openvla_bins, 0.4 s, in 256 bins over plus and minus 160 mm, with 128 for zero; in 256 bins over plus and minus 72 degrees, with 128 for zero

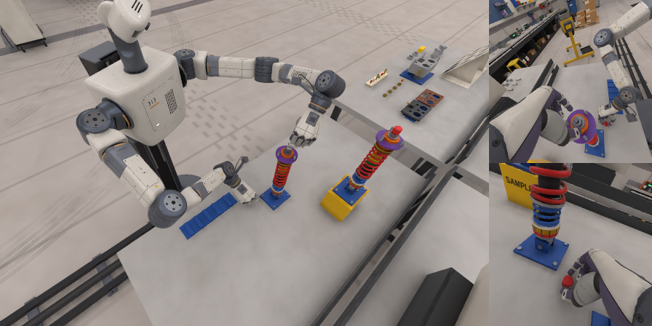R 37 163 1091, 24 39 89, 65 61 -45, 16, tips 15 26 124, 15 69 125, 6 43 74, -10 40 66, -21 39 60. L 165 -73 800, -28 50 82, 33 -75 57, 20, tips 15 -22 124, 15 -72 125, 6 -44 74, -10 -40 66, -21 -39 60. Base. Camera 987, 3 -60 -80

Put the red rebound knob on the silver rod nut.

127 128 128 128 128 128 19 128 132 128 128 124 128 128 128 128 128 128 128 128 128 128 134 115 127 129 92 94 53 128 128 128 128 128 128 128 128 128 128 128 128 128 128 128 128 128 128
